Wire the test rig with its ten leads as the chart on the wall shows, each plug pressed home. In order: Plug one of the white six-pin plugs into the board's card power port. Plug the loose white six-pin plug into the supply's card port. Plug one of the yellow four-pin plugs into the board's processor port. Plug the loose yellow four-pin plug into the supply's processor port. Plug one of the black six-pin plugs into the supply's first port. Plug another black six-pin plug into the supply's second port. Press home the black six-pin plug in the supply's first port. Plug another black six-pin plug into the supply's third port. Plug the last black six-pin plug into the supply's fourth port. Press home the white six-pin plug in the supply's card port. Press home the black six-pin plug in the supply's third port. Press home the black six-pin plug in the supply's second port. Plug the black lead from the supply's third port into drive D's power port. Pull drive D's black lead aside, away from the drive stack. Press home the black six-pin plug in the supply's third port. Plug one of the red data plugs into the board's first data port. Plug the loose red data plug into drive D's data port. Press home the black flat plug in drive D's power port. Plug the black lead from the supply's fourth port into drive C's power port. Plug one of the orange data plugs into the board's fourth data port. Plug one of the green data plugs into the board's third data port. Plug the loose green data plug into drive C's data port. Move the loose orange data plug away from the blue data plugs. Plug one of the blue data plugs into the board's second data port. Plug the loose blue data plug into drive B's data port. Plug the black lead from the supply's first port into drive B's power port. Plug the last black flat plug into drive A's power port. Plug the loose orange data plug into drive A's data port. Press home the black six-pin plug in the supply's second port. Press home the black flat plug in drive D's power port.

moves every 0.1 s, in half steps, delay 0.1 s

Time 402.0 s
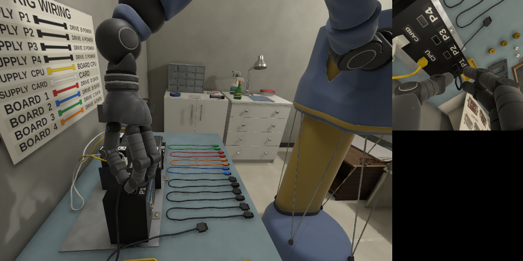C524 R466562328508597475586481453018t500480675i515520677m485520677e551411379

hold
hold
Rt500504500i500496500m500496500
Rt500505500i500495500
Rt500505500i500495500m500495500
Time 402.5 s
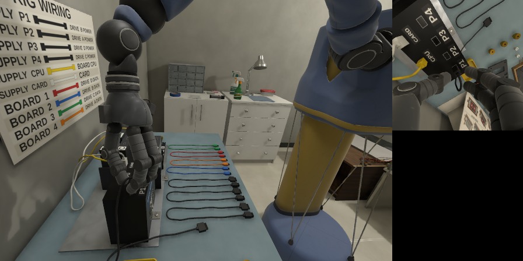C524 R467562328508597475586481453022t500477677i515522678m485521678e551411379

Rt500505500i500495500m500495500
Rt500505500i500495500m500495500
Rt500505500i500495500m500495500
Rt500505500i500495500m500495500
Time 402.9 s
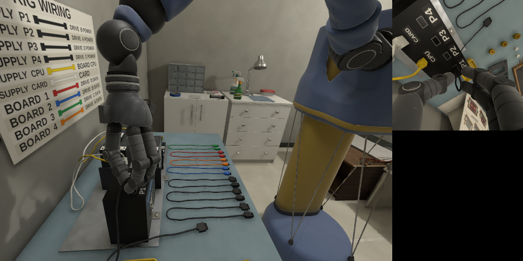C524 R467562328508597475586481453009t500484677i515515678m485515678e551411379

Rt500505500i500495500m500495500
Rt500499500i500499500m500495500
Rm500495500
Rt500499499m500495500
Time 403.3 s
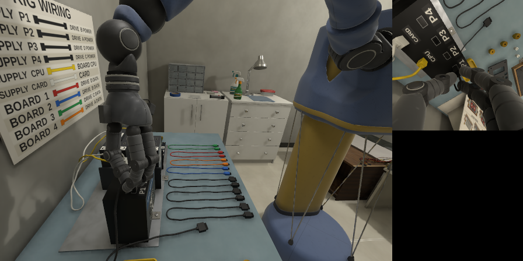C524 R467562328508597475586481453001t500487677i515512679m485510678e551411379

Rm500495500
Rt500503499i500497499m500499499
Rt500508498i500493498m500497498
Rt500511496i500491497m500495497
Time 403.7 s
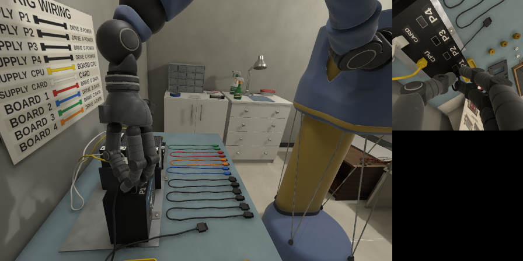C524 R467562328508597475586481453000t500486676i515512678m485505678e551411379

Rt500506498i500494498m500498499
Rt500503499i500495498
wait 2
R501500501
R501504501
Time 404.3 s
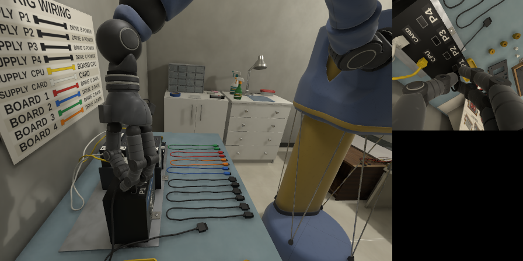C524 R467562328508597475586481453000t500489676i515511678m485503677e551411379

R501506504
R500510506
R500512506
R501514504
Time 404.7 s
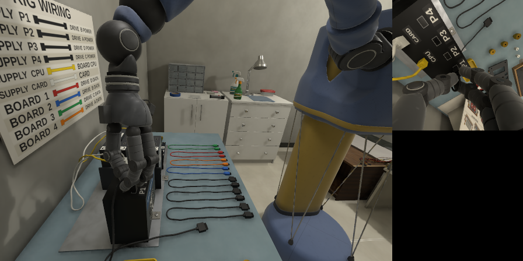C524 R466562328508597475586481453000t500490675i515512678m485504677e550412379

hold
R503510500t500504499i500493498
hold
Rt500505498i500491497m500497499
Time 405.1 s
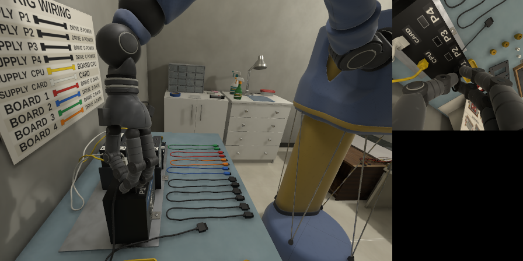C524 R466563328508597475586481453000t500490675i515513678m485504677e550413378

hold
Rt500506498i500490497m500496499
R506508503
R506510503t500508497i500489496m500495498
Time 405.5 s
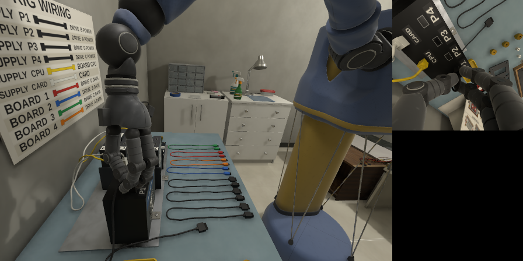C524 R466563328508597475586481453000t500490675i515513678m485503677e550413378

R506512503
R503514503t500509496i500488495m500494497
hold
Rt500510496i500486495m500493497
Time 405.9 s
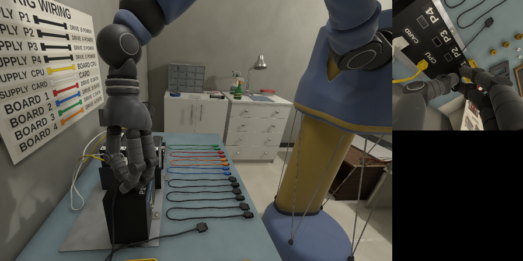C524 R466564328508597475586481453000t500491674i515513678m485503677e550413378

hold
Rt500511496i500485495
R506508503t500512495i500484494m500492496
R506502503
R506498503t500513494i500483494m500491496
R504494501
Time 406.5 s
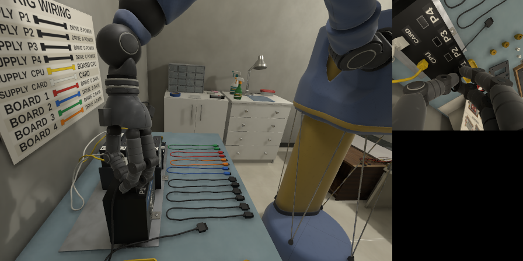C524 R466563328508597475586481453000t500491675i515513678m485502676e550413378

hold
Rt500510496i500486495m500494497
R503496503t500507497i500490496m500497498
R503496503t500503499i500492497m500500499
Rt500502499i500494497m500501500
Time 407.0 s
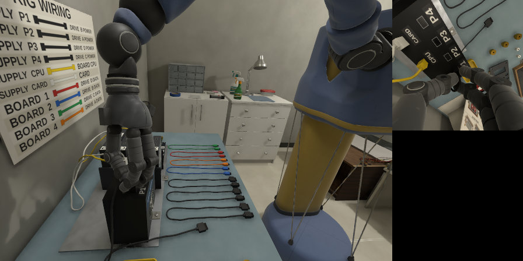C524 R466563328508597475586481453000t500490675i515512679m485503676e550412378

Rt500501500i500495498m500502501
R504496501t500495500i500501498m500508501
R506492503t500489501i500507499m500516501
R506486503t500488501i500510500m500516501
R506472503t500491501
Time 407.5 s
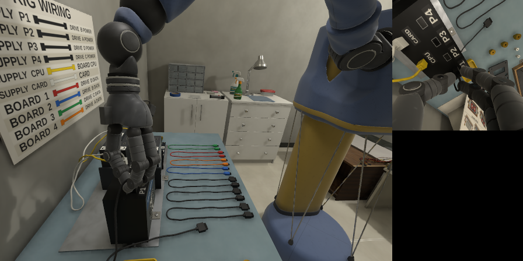C524 R467562328508597475586481453010t500482676i515516678m485514677e551412378

R506456503
R506438503t500499500m500502500
R506420503m500501500
R506430503
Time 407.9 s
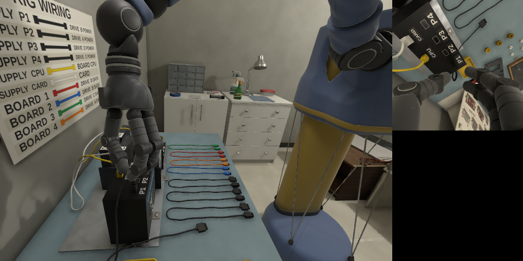C524 R467552328507597475586481453023t500476677i515522678m485521678e554406380

R504464504
R501492501500500500500
hold
hold
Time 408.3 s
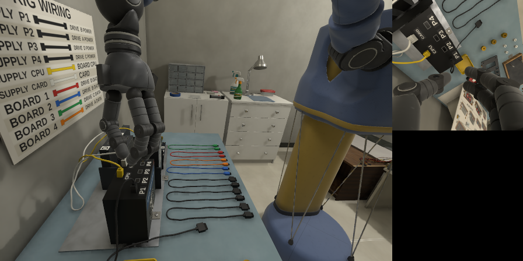C524 R468545328507597475586481453023t500476677i515522678m485522678e556402382

hold
hold
R506494503
hold
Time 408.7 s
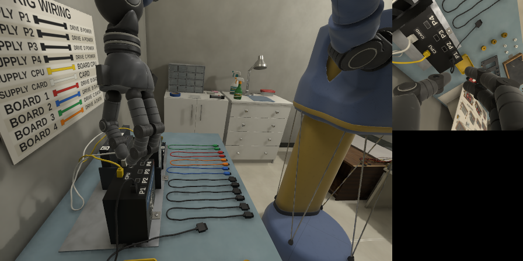C524 R468545328507597475586481453023t500476677i515522678m485522678e557401382

R504496501
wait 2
Rt500499500m500501500
Rt500490504i500510503m500510503
Rt500471507i500530506m500532506
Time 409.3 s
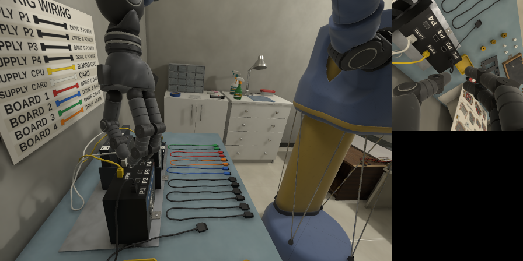C524 R468545328507597475586481453024t500476677i515523679m485522678e557401382

Rt500447503i500553502m500551503
Rt500445496i500554497m500551498
Ri500536494m500536494
Rt500482495i500519495m500520495
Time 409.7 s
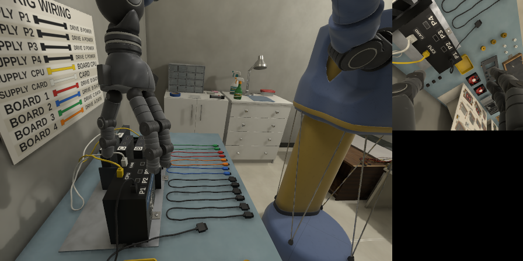C524 R468545328507597475586481453137t500419680i515579682m485577682e557401382

hold
Rt500497499
R506494503500498500500t500504499i500496499m500497499
R528492509501484501500t500512500i500488500m500489500
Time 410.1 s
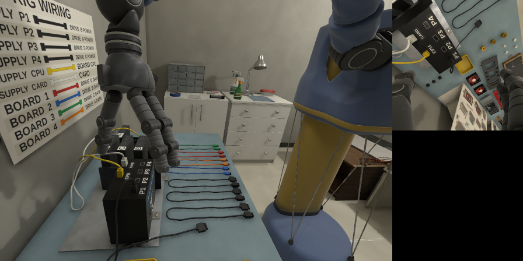C524 R468545328507597475586481453152t500408677i515590678m485590679e557401382

R551488515504470501500t500511500i500489500m500489500
R562484515504464501500t500510500i500489500m500489500
R565484515504464501500t500507499i500489499m500490499
R563486516507464502500t500506499i500489499m500490499
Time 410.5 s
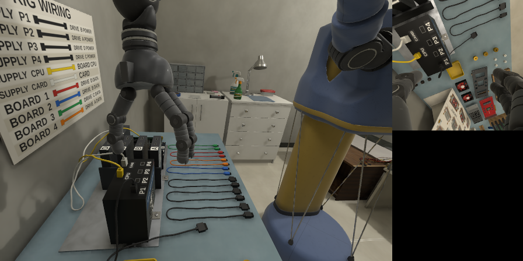C524 R479543331511597479595483472130t500422677i515575678m485575679e563398377

R562486518507462502500t500506500i500489500m500489500
R562486515504462501500t500507500i500487500m500488500
R562486515504462501500t500508500i500487500m500488500
R563486516504462501500t500509500i500488500m500488500e541498465
